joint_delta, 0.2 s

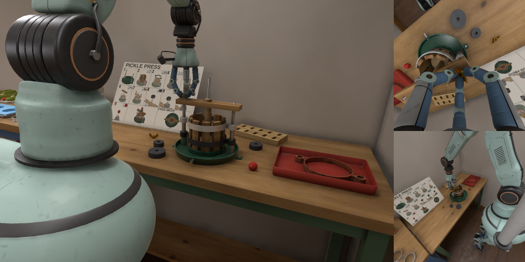R joints -2 21 109 0 45 -29, 458 15 198, 0 0 -100, 86 52 0, 9, tips 0 -12 146, 14 8 146, -8 5 145. Torso joints 315. Base. Camera -321 -384 366, 86 39 -32, 42 -91 2

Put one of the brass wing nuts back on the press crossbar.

R500500502505500761491t502511495i486489491m507496496 B500500500
